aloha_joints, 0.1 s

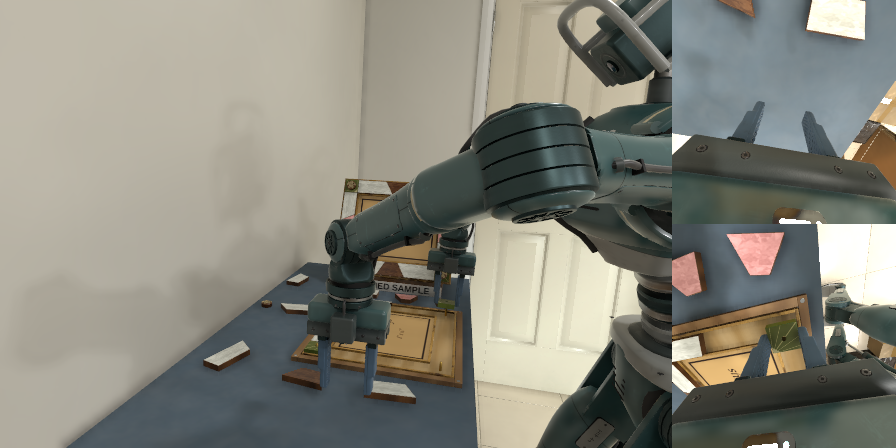R joints 72 70 -100 126 -113 70 151, 332 -270 51, 3 3 -100, -100 1 -3, 39. L joints 96 48 -118 99 -90 66 -40, 461 253 85, 0 0 -100, -100 0 0, 54. Torso joints 427. Base. Camera 326 866 430, 25 -95 -18, -97 -26 4
[1.675, 0.844, -2.063, 1.731, -1.567, 1.151, -0.704, 0.49, 1.253, 1.216, -1.752, 2.196, -1.971, 1.216, 2.635, 0.35, 0.427, 0.000, 0.000, 0.000]

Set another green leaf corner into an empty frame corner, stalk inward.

[1.675, 0.843, -2.063, 1.730, -1.567, 1.151, -0.704, 0.49, 1.242, 1.209, -1.756, 2.187, -1.982, 1.206, 2.637, 0.27, 0.427, 0.000, 0.000, 0.000]
